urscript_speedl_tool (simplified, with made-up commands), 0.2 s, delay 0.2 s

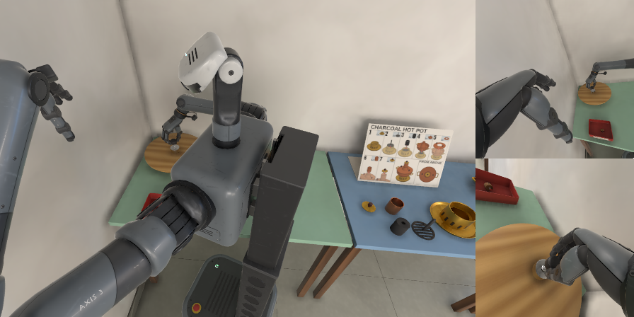R -297 801 982, 1 100 0, -85 1 -53, 25, tips 17 26 123, 25 68 124, 6 68 124, -14 43 56. L -355 298 436, 13 94 31, 47 21 -86, 96, tips 17 13 122, 29 -106 123, 6 -107 125, -18 -107 121. Base. Camera 1678, 3 68 73, 100 -5 0

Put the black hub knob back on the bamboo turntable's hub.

right: speedl(in_tool([-0.002, 0.000, 0.021, 0.00, 0.00, 0.00]), a=5)
right: rq_move(228)
right: set_thumb([0.000, 0.000, 0.000])
right: set_index([0.000, 0.000, 0.000])
right: set_middle([0.000, 0.000, 0.000])
right: set_ring([0.000, 0.000, 0.000])
left: speedl(in_tool([0.000, 0.000, 0.000, 0.00, 0.00, 0.00]), a=5)
left: rq_move(0)
left: set_thumb([0.000, 0.000, 0.000])
left: set_index([0.000, 0.000, 0.000])
left: set_middle([0.000, 0.000, 0.000])
left: set_ring([0.000, 0.000, 0.000])
set_base([0.000, 0.000, 0.00])
